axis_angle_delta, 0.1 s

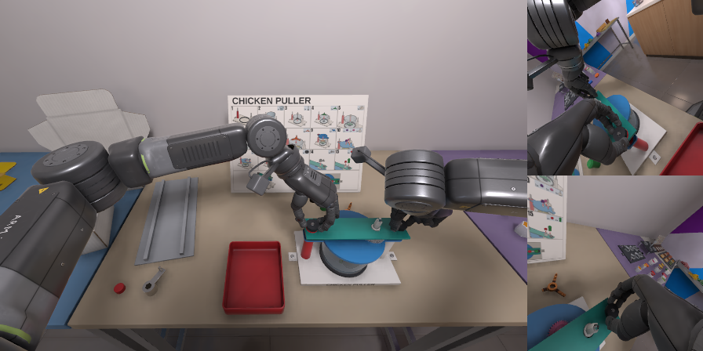R 410 -265 147, 3 -4 -100, 58 -82 5, 20, tips 14 29 124, 25 63 125, 5 65 125, -10 43 56, -22 42 51. L 396 -75 147, -1 -5 -100, 22 97 -5, 19, tips 24 -30 123, 24 -67 125, 5 -62 124, -10 -43 56, -22 -42 51. Base. Camera 89 6 546, 75 6 -66, 8 -100 0

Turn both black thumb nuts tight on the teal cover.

right position: 0.0 -0.1 0.1; rotation: -0.09 -0.15 -0.98 0.4; gripper: 0.5; thumb: 1.0 2.4 -0.9; index: -0.3 -1.0 -0.4; middle: 0.0 -1.3 -0.5; ring: 0.0 0.0 0.0; little: 0.1 0.0 0.1
left position: -0.3 0.0 0.0; rotation: 0.29 0.27 -0.92 0.9; gripper: 2.2; thumb: -0.2 0.2 0.0; index: 0.0 0.0 0.0; middle: 0.0 -0.2 0.0; ring: 0.0 0.0 0.0; little: 0.0 0.0 0.0
base: 0.0 0.0 0.0
